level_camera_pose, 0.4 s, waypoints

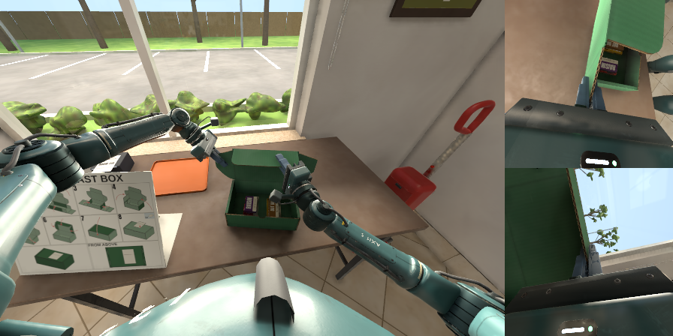R 87 340 423, -36 -11 93, -1 -99 -12, 3. L -104 401 476, 62 79 -5, -8 0 -100, 3. Base. Head 5 42. Camera 571, 0 67 74, 100 0 0
R522585356464489593499401488003 L474600369562579495492500400003 B500500500 E500500

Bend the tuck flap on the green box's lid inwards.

R522583357464528589502405530000 L474601369562579494492499400000
